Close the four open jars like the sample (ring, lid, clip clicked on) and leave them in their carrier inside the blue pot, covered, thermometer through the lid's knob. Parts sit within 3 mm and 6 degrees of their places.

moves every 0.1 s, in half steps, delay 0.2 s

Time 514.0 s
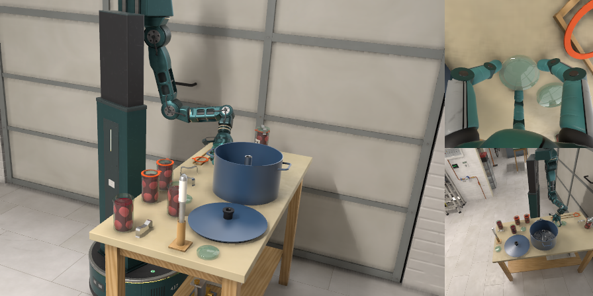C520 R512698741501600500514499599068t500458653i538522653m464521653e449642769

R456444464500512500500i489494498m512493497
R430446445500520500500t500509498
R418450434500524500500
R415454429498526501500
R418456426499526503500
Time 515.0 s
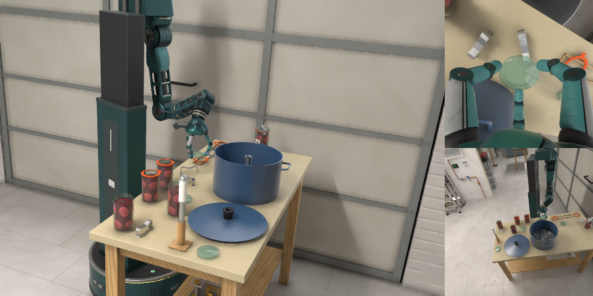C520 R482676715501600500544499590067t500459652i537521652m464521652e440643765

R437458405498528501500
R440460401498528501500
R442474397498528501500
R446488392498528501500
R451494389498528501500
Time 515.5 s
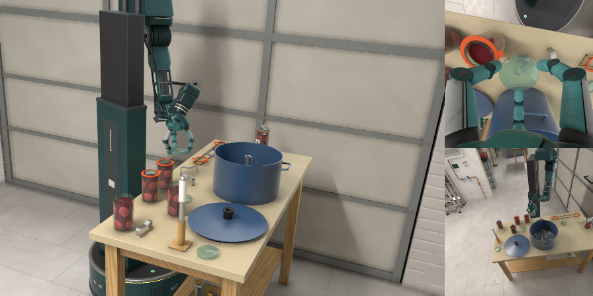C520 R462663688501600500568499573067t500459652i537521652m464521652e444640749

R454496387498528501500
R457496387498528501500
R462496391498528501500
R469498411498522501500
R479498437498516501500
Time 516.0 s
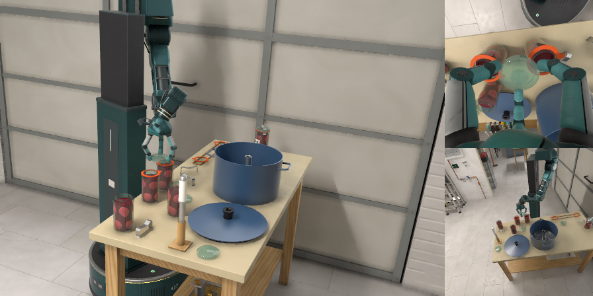C520 R448661658501600501585499553067t500459652i537521652m464521652e444629725

R491498468
R498498489
hold
hold
R502518499m511492497
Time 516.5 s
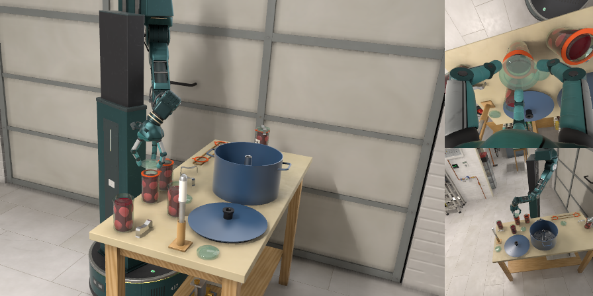C520 R443661644500600500591499542067t500459652i537521652m464521652e444619713

R501536497
R501538497m511492497
R500528500m511492497
R501514502m511492497
R500504500m511492497
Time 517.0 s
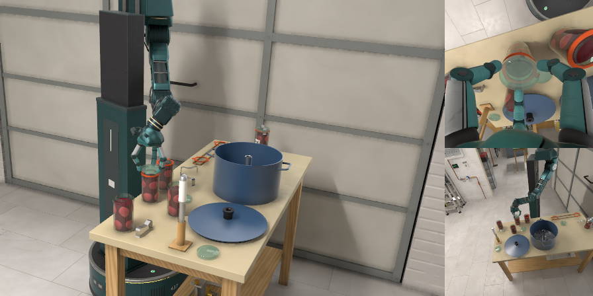C520 R443666644500600500591500542067t500459652i537521652m464521652e444620714

Rm511492497
Rm511492497
Rt500507499i492496498m508494498
Rt500502500i497499500m503498500
Rt500499500i501500500m499500500
R498498501t500499500i501501500m499501500
Rt500498500i502501500m499501500
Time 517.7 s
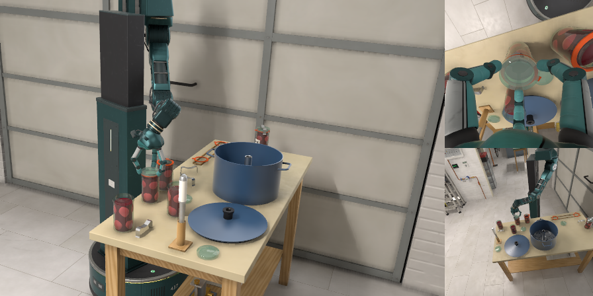C520 R443669643500600500591500542067t500459652i537521652m464521652e444620714

R500498500t500498500i502501500m498501500
R501494502t500494500i505503500m495503500
R504474510500496500500i503502500
R508456523500494500500
R518462555500486500500
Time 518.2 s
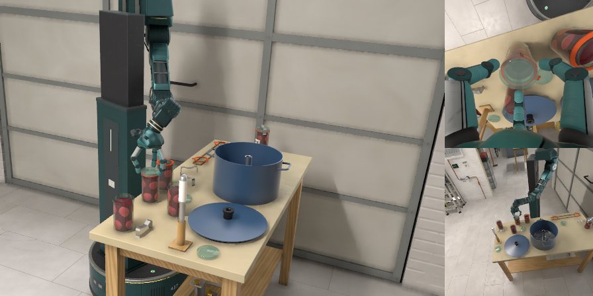C520 R443668644500600500591500542077t500453653i541524653m460523653e444620714

R528480586500478500500
R537496607500472500500
R542506615500470500500
R544510619503468501500
R547512619503468501500
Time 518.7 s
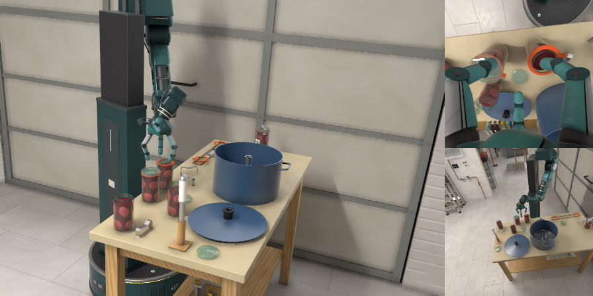C520 R450661664500600499581500558081t500451653i542524652m458524653e444631728

R549512615502468499500
R553514613502468499500
R556522611503468501500
R560530609503470501500
R565534606502470499500
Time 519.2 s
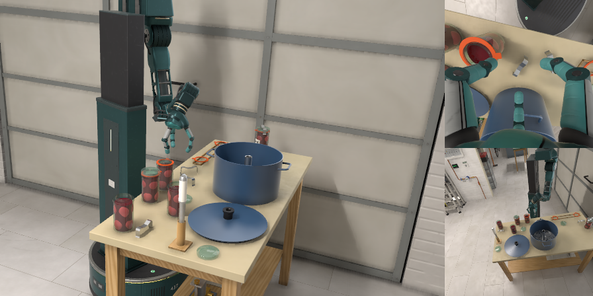C520 R464664696500600499560501580081t500451653i542524652m458524653e442641754

R568534604502468499500
R570534600502468499500
R574536598502470499500
R577536596503470498500
R580534593503468498500
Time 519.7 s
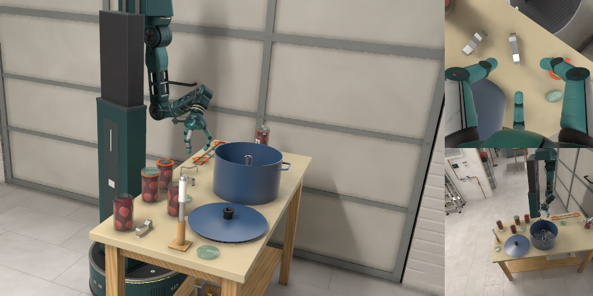C520 R482673724500600499535501594081t500451653i542524652m458524653e436644769

R584534591502468499500
R586534590502470499500
R587534589502470499500
R588532586503470498500
R577528572503474498500
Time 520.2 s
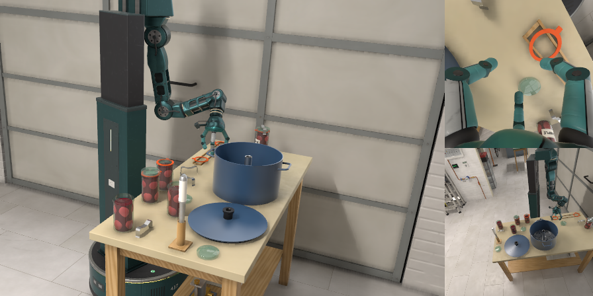C520 R504682750500600499506501600081t500451653i542524652m458524653e441644771

R558520554502480499500
R532512532
hold
hold
hold
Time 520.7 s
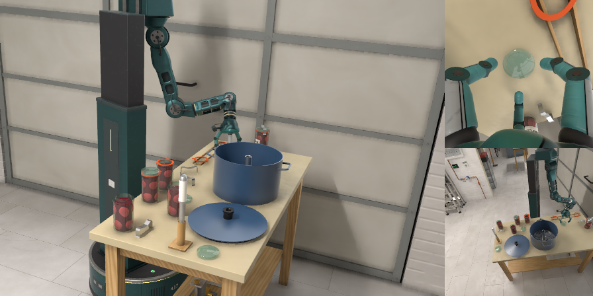C520 R518688764500600500489500599081t500451653i542524652m458524653e452641775

hold
R500528500
R500552500
R499552498
R499538498
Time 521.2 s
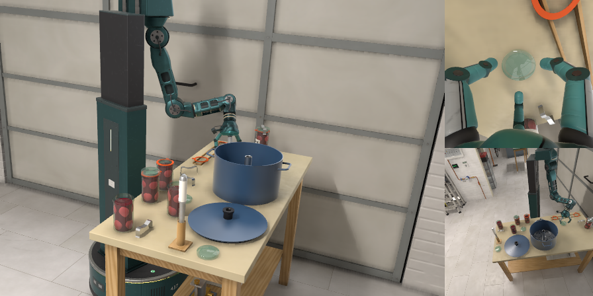C520 R518692764500600500489500599081t500451653i542524652m458524653e452641775

R500520500
hold
hold
R500502500500498500500t500503500i498499500m502499500
Rt500509500i493496500m507496500
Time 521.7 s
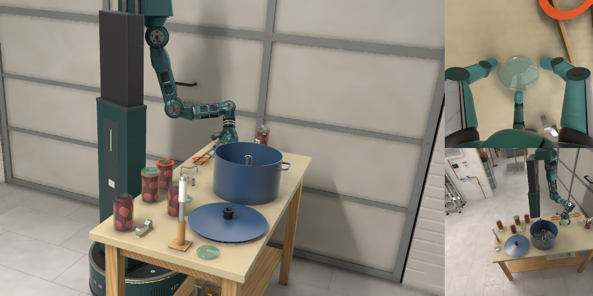C520 R518698764500600500489500599081t500451653i542524652m458524652e451642775

Rt500512500i490494500m510494500
Rt500512500i490494500m510494500
Rt500501500m506496500
R499498498t500503499i496498499m504498499
R494476494500502500500t500507498i491495498m509495498
R487452482499506498500t500510497i489494497m512493497
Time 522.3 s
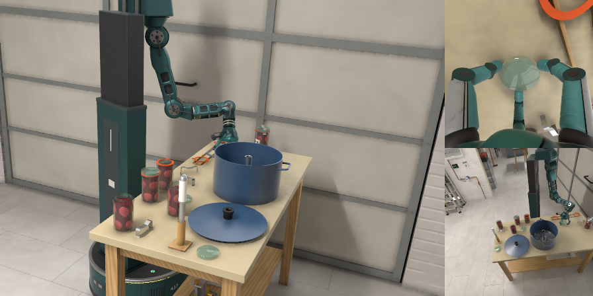C520 R519698764500600500488500599068t500460653i537522653m463521653e451642775

R467446455499514498500
R447454427500522500500
R435460413501526502500
R432462408499526503500
R434464407498528501500
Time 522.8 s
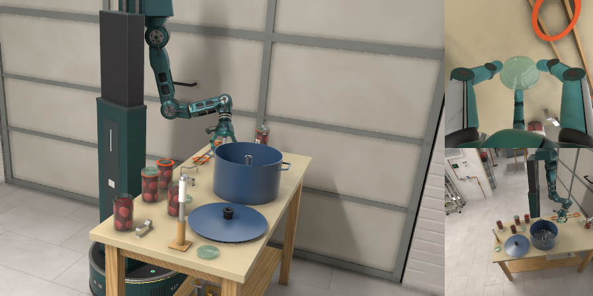C520 R511688754501600500499500600067t500460652i537521652m463521653e446643772

R434464407498528501500
R432464408498528501500
R432464408498528501500
R431464406498528501500
R433464405498528501500
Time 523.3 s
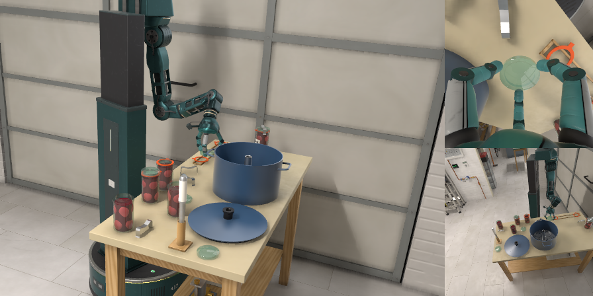C520 R495679731501600500522499598067t500460652i537521652m463521653e440644768

R434464407499530503500
R434462407499530503500
R433462405498528501500
R432464404498528501500
R432472404498528501500
